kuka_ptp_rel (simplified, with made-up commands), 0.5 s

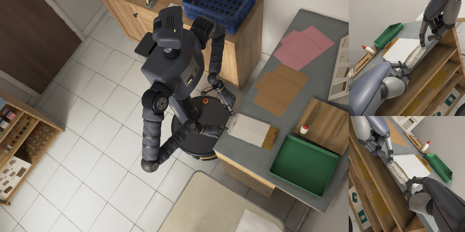R joints 21 56 -91 129 -24 -52 76, 284 -116 800, 12 9 -99, 85 50 15, 0, tips 33 78 94, 30 108 122, 6 40 64, -10 38 59, -22 38 55. L joints -12 35 -61 127 -29 -61 56, 266 56 799, 12 -7 -99, -93 33 -14, 0, tips 33 -78 94, 29 -110 122, 5 -41 64, -10 -38 59, -22 -38 55. Torso joints 770. Base. Camera 717 -478 2454, -40 18 -90, 81 53 -25

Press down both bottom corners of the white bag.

R: PTP_REL {A1 5.02, A2 1.41, A3 1.68, A4 2.60, A5 7.01, A6 1.71, A7 -4.83}
R: SET_index({index_x 1.6, index_y 16.5, index_z -1.4})
L: PTP_REL {A1 -1.36, A2 -2.56, A3 -1.62, A4 2.34, A5 -7.53, A6 -2.66, A7 1.37}
L: SET_index({index_x 0.5, index_y -7.5, index_z -2.4})
SET_torso({t1 2.0})
